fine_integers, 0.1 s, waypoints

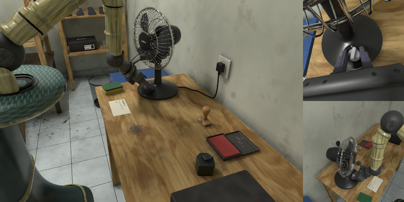R 558 178 55, 68 14 -72, 21 -98 0, 31. Camera 265 -722 533, 28 81 -52, 94 -33 0
55827,17788,5464,-28291,-3039,-11435,3094

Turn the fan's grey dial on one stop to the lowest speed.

55826,17901,5530,-28866,-1200,-11659,2095
